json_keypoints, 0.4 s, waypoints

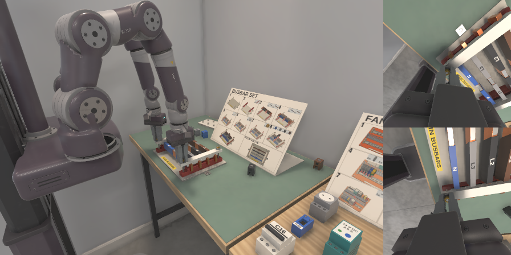R 358 -99 946, 1 0 -100, 100 0 1, 12. L 360 145 944, 1 0 -100, 60 -80 1, 12. Base. Camera 33 -725 1361, 48 79 -38, 84 -53 -6
{"right": {"points": [356.3, -99.5, 1065.6, 341.5, -98.9, 945.5, 373.5, -99.0, 945.8]}, "left": {"points": [358.9, 144.5, 1064.3, 370.0, 132.1, 944.4, 350.7, 157.5, 944.2]}, "base": [0.0, 0.0, 0.000]}

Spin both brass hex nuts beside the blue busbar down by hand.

{"right": {"points": [355.7, -100.1, 1065.1, 349.4, -88.9, 945.0, 365.0, -110.9, 945.2]}, "left": {"points": [357.8, 144.7, 1064.8, 357.4, 131.5, 944.8, 362.5, 157.9, 944.9]}, "base": [-0.1, -0.2, 0.001]}
